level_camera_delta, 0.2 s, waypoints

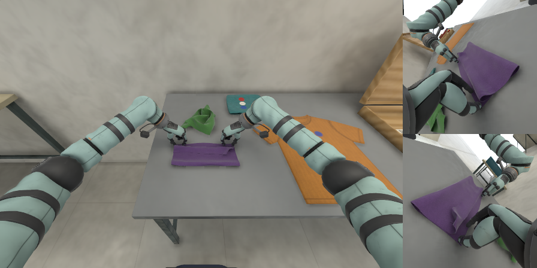R 116 491 411, 0 100 0, -100 0 1, 13, tips 13 21 105, 13 57 105, 5 36 62. L -96 491 410, 0 100 0, -100 0 -2, 14, tips 13 -21 104, 13 -58 105, 5 -36 62. Base. Head 0 35. Camera 506, 0 73 69, 100 0 0

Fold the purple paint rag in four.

R500502500500500500499t500500500i500500500m500500500 L500501499500500500499t499500500i500500500m500500500 B500500500 E501500
